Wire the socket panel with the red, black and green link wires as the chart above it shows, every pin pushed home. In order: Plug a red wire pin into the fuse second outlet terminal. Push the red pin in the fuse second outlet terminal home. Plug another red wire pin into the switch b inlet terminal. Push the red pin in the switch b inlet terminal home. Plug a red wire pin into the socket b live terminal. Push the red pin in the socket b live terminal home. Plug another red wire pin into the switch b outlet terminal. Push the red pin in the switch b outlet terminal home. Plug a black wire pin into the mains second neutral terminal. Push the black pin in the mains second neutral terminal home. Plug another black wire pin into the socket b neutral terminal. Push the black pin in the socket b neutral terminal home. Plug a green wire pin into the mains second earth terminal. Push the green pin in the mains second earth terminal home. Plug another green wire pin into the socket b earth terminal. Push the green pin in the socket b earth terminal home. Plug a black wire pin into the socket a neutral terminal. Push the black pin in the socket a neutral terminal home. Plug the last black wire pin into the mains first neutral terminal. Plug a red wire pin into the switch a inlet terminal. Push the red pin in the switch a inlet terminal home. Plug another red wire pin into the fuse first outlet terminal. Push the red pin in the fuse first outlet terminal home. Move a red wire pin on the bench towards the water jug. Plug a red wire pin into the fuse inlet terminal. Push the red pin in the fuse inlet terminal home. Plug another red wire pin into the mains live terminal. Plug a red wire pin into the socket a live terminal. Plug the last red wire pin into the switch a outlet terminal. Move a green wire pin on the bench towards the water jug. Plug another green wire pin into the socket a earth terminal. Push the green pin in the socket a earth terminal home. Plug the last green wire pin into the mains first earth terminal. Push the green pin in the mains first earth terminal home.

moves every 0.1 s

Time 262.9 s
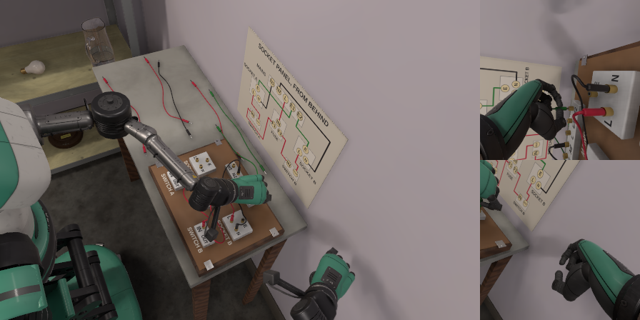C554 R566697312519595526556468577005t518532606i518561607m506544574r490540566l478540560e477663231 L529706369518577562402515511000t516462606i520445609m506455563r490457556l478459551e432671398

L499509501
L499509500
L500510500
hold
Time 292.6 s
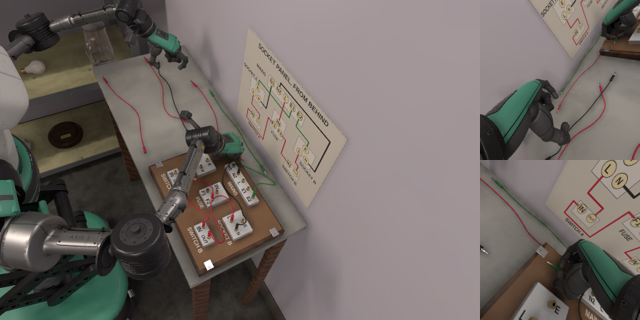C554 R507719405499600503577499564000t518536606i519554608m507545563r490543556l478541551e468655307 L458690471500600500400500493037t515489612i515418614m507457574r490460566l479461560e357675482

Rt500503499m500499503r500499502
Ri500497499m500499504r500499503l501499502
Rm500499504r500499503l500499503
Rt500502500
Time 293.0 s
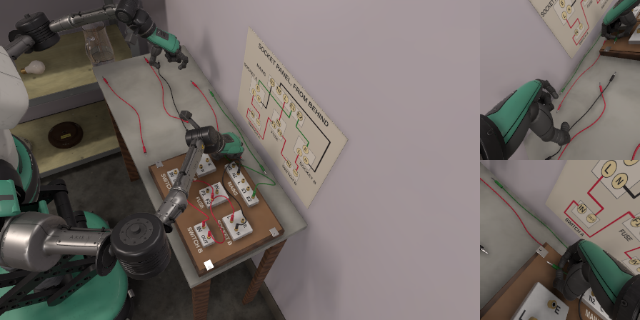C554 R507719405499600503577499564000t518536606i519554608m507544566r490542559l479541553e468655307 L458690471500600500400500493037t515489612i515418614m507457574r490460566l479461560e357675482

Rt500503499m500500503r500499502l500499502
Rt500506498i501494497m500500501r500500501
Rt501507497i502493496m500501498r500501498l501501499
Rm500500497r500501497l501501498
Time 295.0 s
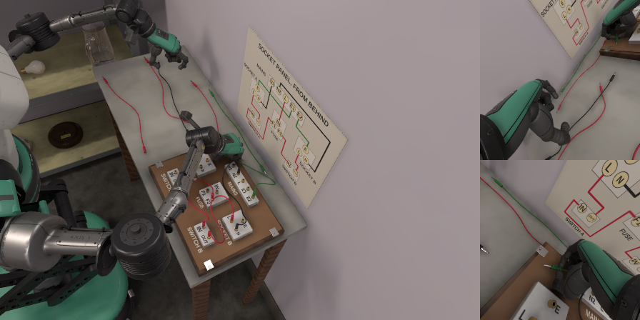C554 R507719405499600502577500564000t517535607i519555608m506543573r490540566l479539559e468655307 L458690471500600500400500493037t515489612i515418614m507457574r490460566l479461560e357675482

Rt500499500i500499500
Rt500502498i500497498m500501499r500501499l500501499
Rt501504497i501495497m500500497r500500497l500500497
Rt501506497m500500497l501500497
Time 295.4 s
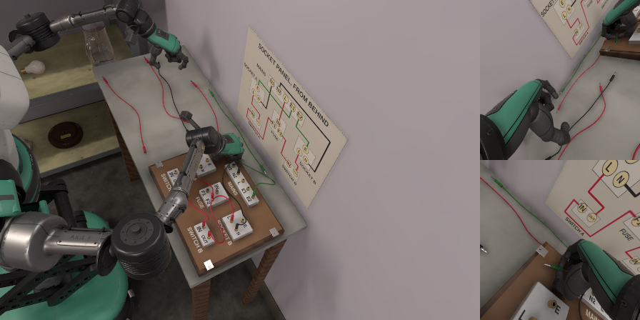C554 R507719405499600502577500563000t518535605i519554607m506543572r490540564l479539558e468655307 L458690471500600500400500493037t515489612i515418614m507457574r490460566l479461560e357675482

Ri501494498m500500497r500500497l501500497
Rm500500497r500500497
Rt500505498m500500497r500500497l500500498
Rt500506498m500500497r500500497l500500498
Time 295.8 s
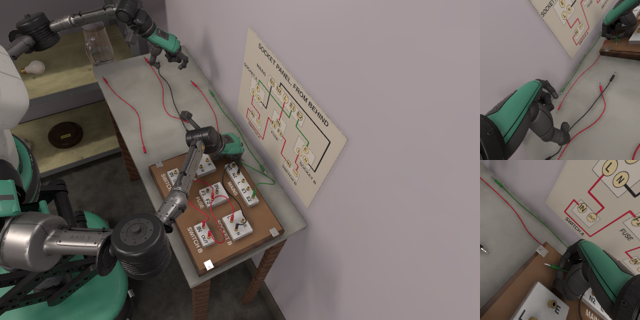C554 R507719405499600502577500563000t518535606i519553607m506543568r490540561l479539555e468655307 L458690471500600500400500493037t515489612i515418614m507457574r490460566l479461560e357675482

Rm500500497r500500497l500501498
hold
Ri501494497m500500497r500501498l500501498
hold
hold
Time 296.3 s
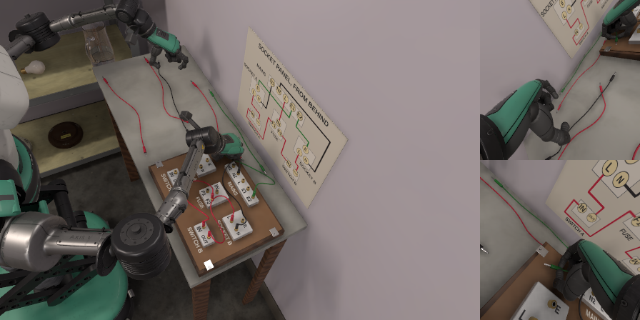C554 R507719405499600502577500564000t517536606i519553607m506543564r490541558l479540552e468655307 L458690471500600500400500493037t515489612i515418614m507457574r490460566l479461560e357675482

R500498500t501506497m500501498r499501499l500501499e499495500 L501499494500499498500t501496495i501503495
R500495500 L502498486500499496500t501491494i501508494
R500488498500499499500 L503495474500500494500t502488495i502511495
R500481496499497497500m500501500r500501499 L505494464500500491500t501488498i501510498
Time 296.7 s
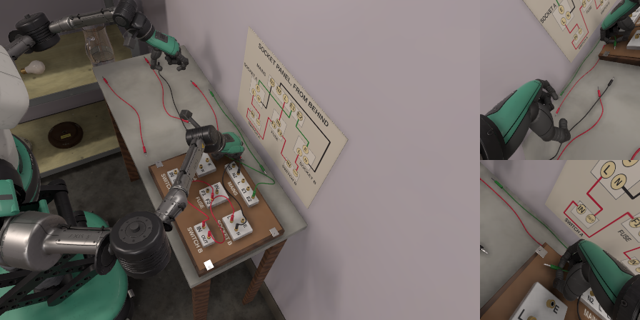C554 R507717405499600502577500564000t518535606i519553607m506544563r490541557l478541551e468653306 L459689466505600500400505492025t516481607i516426608m507457574r490460566l479461560e357675482

R502474493498494494500 L507492455500500488500t501490500i501510500
R503471490496491492500 L508492450500500487500t501493500i501505500
R503468487495489489500 L507492452500500488500i501505500e509503497
R503468485495487488500 L506493458500500489500t501496500i501504500
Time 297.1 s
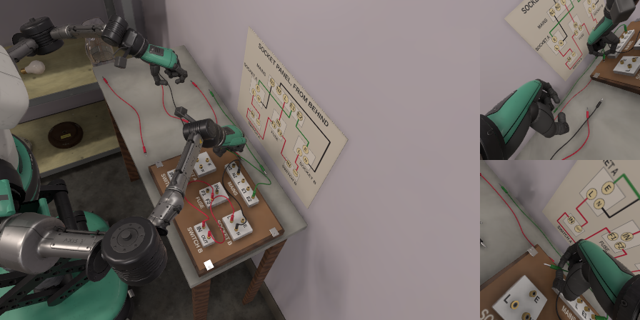C554 R509706401510599498569494573000t518535606i519553607m506545563r490542556l478541551e466650301 L464686447522598501403522492010t517470607i518435608m507457574r490460566l479461560e359677481

R504469484495486487500 L504494469500500491500t499504499i500504499
R505472482495486487500e491491480 L503498480500500495500t500503500i500502500
R507479478495487487500 L502499491500500498500t500498500
R508486474495487488500 Lt500497500
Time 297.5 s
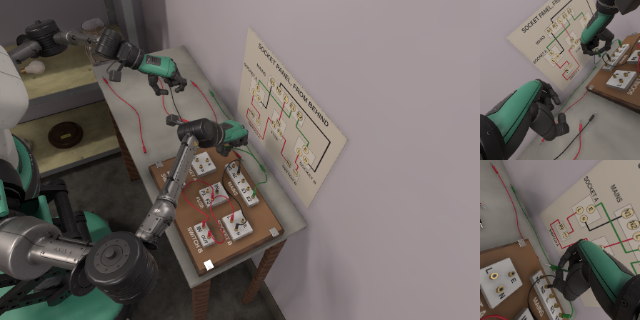C554 R511695395527596496553488584000t518535606i519553607m506545563r490542556l478541551e463646292 L466684438530595502405530492010t517472606i518438608m507457574r490460566l479461560e363678479

R509493469494487488500 Li500501500
R509497467495487487500 Lt501497498i501505498m500500499r500500499l500500499
R510500466495487487500 Lt500499500i500501500m500500501r500500501l501500500
R510500465495487488500 Li500499500r500500501
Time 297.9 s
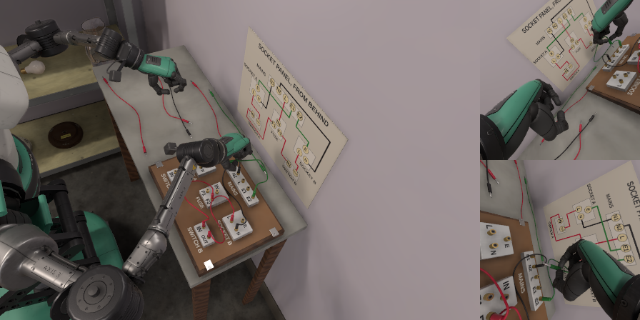C554 R516692382545589497534486593000t518535606i519553607m506545563r490542556l478541551e459650279 L466684437531595502405531492004t518468605i519441607m507457573r490460566l478461559e363678479

R510500465494487488500 Ll500500501
R510500465494486487500
R510500465495486487500
R510501465495487487500 Lr500500499
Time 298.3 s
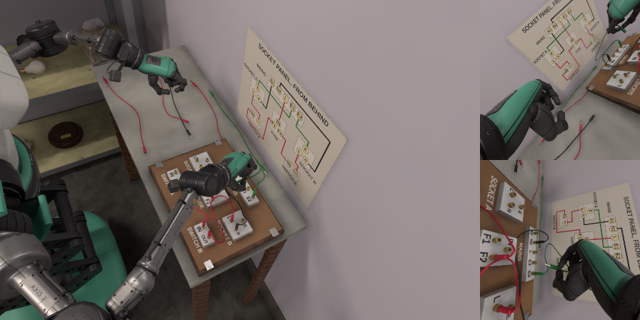C554 R522692366563577502510489599000t518535606i519553607m506545563r490542556l478541551e451656267 L466684437531595502405531492005t517468606i518439607m507457575r490460567l478461560e363678479

R510504467494487487500
R509508470494487488500
R507514476495488489500
R505518482496490491500
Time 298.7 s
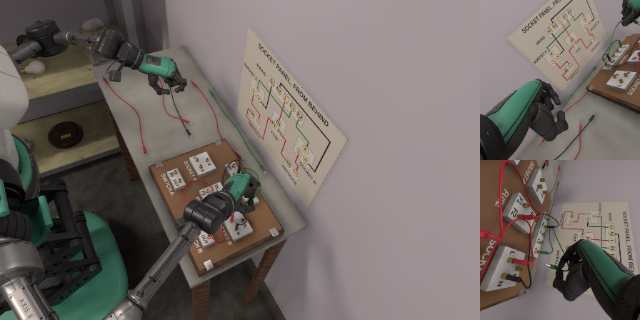C554 R526695354575566510490496599000t518535606i519553607m506545563r490542556l478541551e444662259 L466684437530595502405531492005t517468606i518439607m507457575r490460566l478461560e363678479

R504520489497493494500
R502519494498496496500
R501514498
R500508499
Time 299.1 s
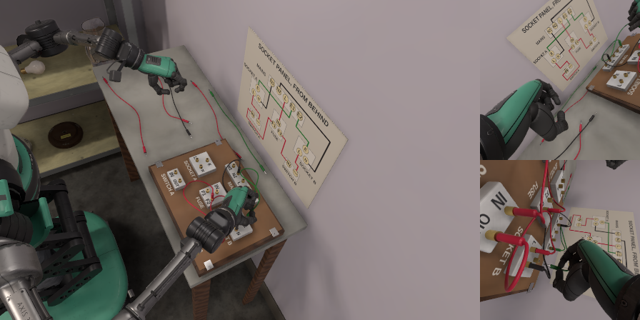C554 R528702351578561514483500599000t518535606i519553607m506545563r490542556l478541551e442664257 L466684437530595502405531492005t517468606i518439607m507457575r490460566l478461560e363678479

R500502500
R499501500
hold
hold
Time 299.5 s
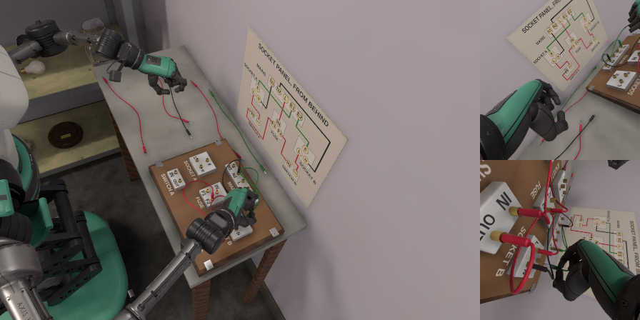C554 R528703351578561513483500599000t518535606i519553607m506545563r490542556l478541551e442664257 L466684437530595502405531492005t517468606i518439607m507457575r490460566l478461560e363678479

R500499500
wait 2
R500498500
R500496500
R500494500
R499495500
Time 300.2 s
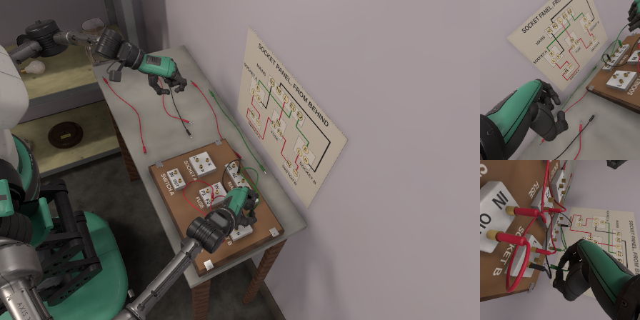C554 R528702351578561514483500599000t518535606i519553607m506545563r490542556l478541551e442664257 L466684437530595502405531492005t517468606i518439607m507457575r490460566l478461560e363678479

R499497500
hold
R500499500
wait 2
R500501500
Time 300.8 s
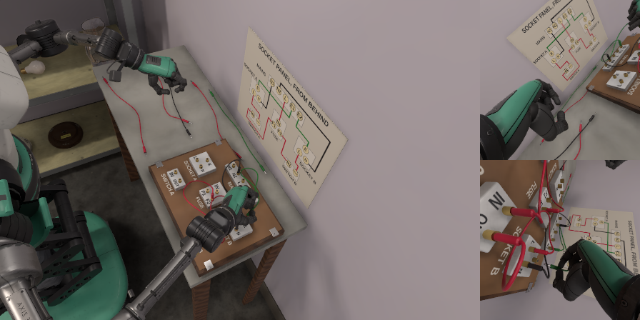C554 R528701351578561514483500599000t518535606i519553607m506545563r490542556l478541551e442664257 L466684437530595502405531492005t517468606i518439607m507457575r490460566l478461560e363678479

R500503500
R499505501
R499506501
R499507501
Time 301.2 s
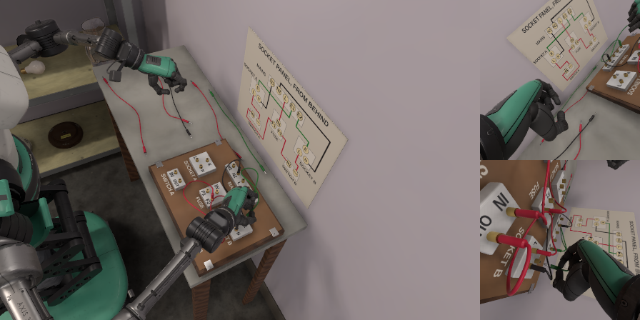C554 R528703351578561514483500599000t518535606i519553607m506545563r490542556l478541551e442664257 L466684437530595502405531492005t517468606i518439607m507457575r490460566l478461560e363678479

R499507500
R499505499
R498504499
R497502499501500501500
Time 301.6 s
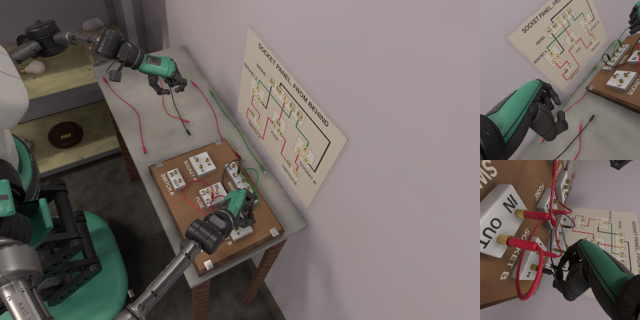C554 R527705351578561513483500599000t518536606i519553607m506545563r490542556l478541551e442665257 L466684437530595502405531492005t517468606i518439607m507457575r490460566l478461560e363678479

R497501499502500503500
R496500497503500506500
R495499496504499509500
R494499496505499512500
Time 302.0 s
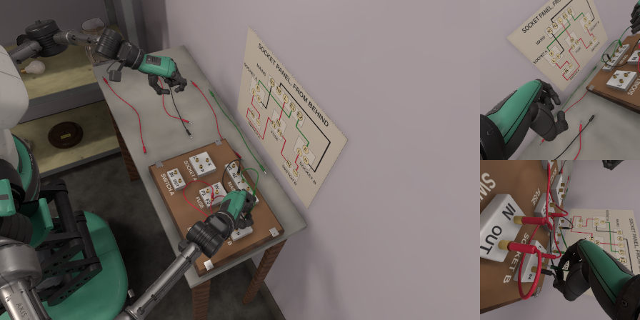C554 R526705350573566516483495598000t517536606i519553607m506545563r490542556l478541551e442665256 L466684438530595502405531492005t517468606i518439607m507457575r490460566l478461560e363678479

R493499496505499512500
R494499497504499510500
R496500498503499507500
R498500499502500504500
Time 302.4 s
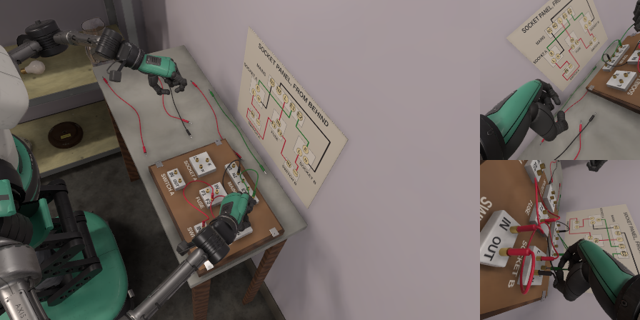C554 R523705349563575521483487598000t517535606i519553607m506545563r490542556l478541551e441665256 L466684437530595502405530492005t517468606i518439607m507457575r490460566l478461560e363678479

hold
hold
R499501500t502508496i502493496r500501500
R499502500t502512494i502490494
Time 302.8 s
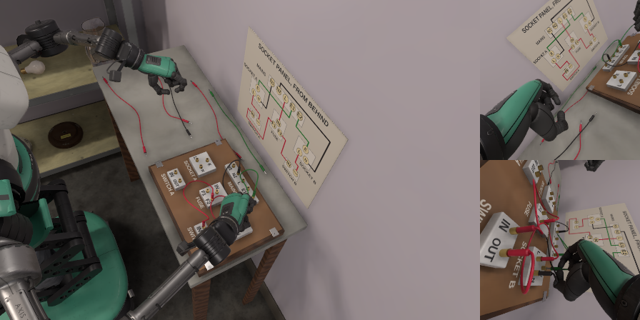C554 R523705349562576522483486598000t517535606i519553608m506545563r490542556l478541551e441665256 L466684437530595502405531492005t517468606i518439607m507457575r490460566l478461560e363678479

R499504499i502489494
R499506499i501489493
R500508499t503512494
R500510499
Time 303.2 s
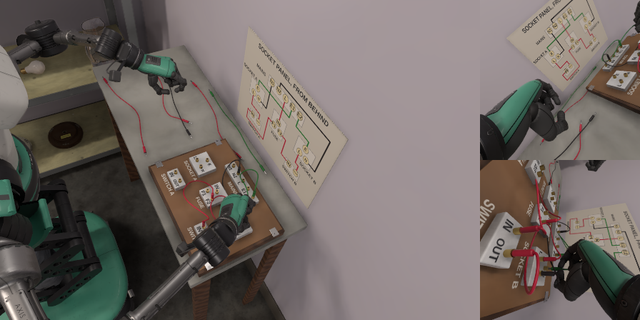C554 R523706349562575522483486598000t515536606i519553608m506545563r490543556l478541551e441665256 L466684437531595502405531492005t517468606i518439607m507457575r490460566l478461560e363678479

R500510499
R500510499
R500509499
hold
